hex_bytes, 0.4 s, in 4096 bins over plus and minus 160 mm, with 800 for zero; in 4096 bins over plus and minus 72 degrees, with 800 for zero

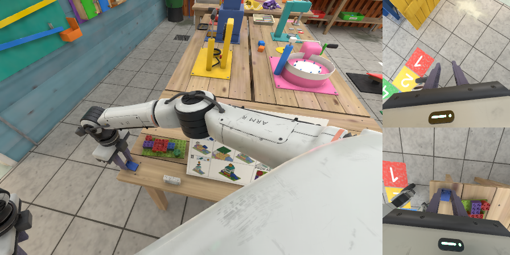R -267 579 296, 0 100 0, 26 0 96, 32. L -457 523 18, -34 92 -20, -52 0 86, 37. Base. Head -29 50. Camera 612, 0 77 64, 100 0 0

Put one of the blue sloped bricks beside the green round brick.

800800800800800800FFF800800800800800800B58800800800800800
